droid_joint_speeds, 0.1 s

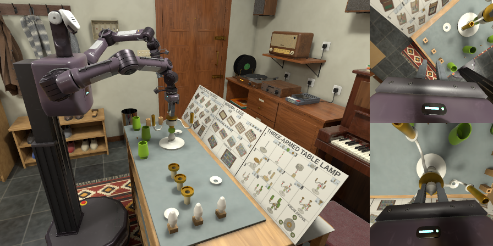R joints 109 -7 -120 56 -73 33 -42, 574 28 219, 0 0 -100, -27 96 0, 26. L joints 146 53 -136 89 -80 31 87, 529 362 370, 17 -11 -98, -53 -85 1, 23. Torso joints 758. Base. Camera 450 -1202 714, 15 90 -41, 99 -16 1

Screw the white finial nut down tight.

[-0.03, 0.01, 0.05, -0.02, -0.04, -0.04, 1.97, 1.00, 0.00, 0.00, 0.00, 0.00, 0.00, 0.00, 0.00, 0.80, 0.000, 0.000, 0.000, 0.00]
